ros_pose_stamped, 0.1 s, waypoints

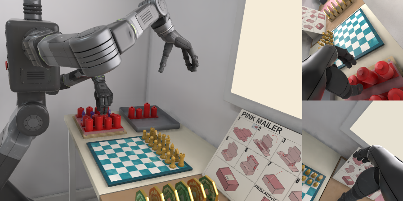R 433 -344 412, 5 0 -100, 100 0 5, 96, tips 15 -12 123, 21 106 124, 4 106 125, -13 107 122, -28 104 102. L 284 90 120, 1 -4 -100, -11 99 -4, 46, tips 15 -16 125, 23 -77 125, 7 -77 125, -10 -40 66, -22 -39 60. Base. Camera -52 -1155 565, 42 86 -28, 91 -42 7
right_pose: {position: {x: 0.4328, y: -0.3437, z: 0.4122}, orientation: {x: 0.706, y: 0.708, z: 0.019, w: 0.018}}
right_gripper: {position: 0.0960}
right_thumb: {thumb_x: 0.0150, thumb_y: -0.0120, thumb_z: 0.1231}
right_index: {index_x: 0.0211, index_y: 0.1056, index_z: 0.1242}
right_middle: {middle_x: 0.0040, middle_y: 0.1063, middle_z: 0.1253}
right_ring: {ring_x: -0.0125, ring_y: 0.1067, ring_z: 0.1216}
right_little: {little_x: -0.0281, little_y: 0.1044, little_z: 0.1022}
left_pose: {position: {x: 0.2840, y: 0.0904, z: 0.1205}, orientation: {x: -0.055, y: 0.998, z: -0.021, w: 0.004}}
left_gripper: {position: 0.0462}
left_thumb: {thumb_x: 0.0148, thumb_y: -0.0161, thumb_z: 0.1247}
left_index: {index_x: 0.0232, index_y: -0.0775, index_z: 0.1254}
left_middle: {middle_x: 0.0067, middle_y: -0.0770, middle_z: 0.1254}
left_ring: {ring_x: -0.0096, ring_y: -0.0405, ring_z: 0.0660}
left_little: {little_x: -0.0217, little_y: -0.0388, little_z: 0.0599}
base: {forward: 0.0000, left: 0.0000, turn_left: 0.000}

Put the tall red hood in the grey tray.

right_pose: {position: {x: 0.4339, y: -0.3435, z: 0.4115}, orientation: {x: 0.706, y: 0.707, z: 0.014, w: 0.016}}
right_thumb: {thumb_x: 0.0149, thumb_y: -0.0120, thumb_z: 0.1231}
left_pose: {position: {x: 0.2729, y: 0.0861, z: 0.1165}, orientation: {x: -0.053, y: 0.998, z: -0.022, w: 0.002}}
left_thumb: {thumb_x: 0.0148, thumb_y: -0.0162, thumb_z: 0.1247}
left_index: {index_x: 0.0231, index_y: -0.0781, index_z: 0.1254}
left_middle: {middle_x: 0.0068, middle_y: -0.0769, middle_z: 0.1254}
left_ring: {ring_x: -0.0096, ring_y: -0.0404, ring_z: 0.0654}
left_little: {little_x: -0.0216, little_y: -0.0388, little_z: 0.0600}
base: {forward: 0.0006, left: 0.0003, turn_left: 0.001}
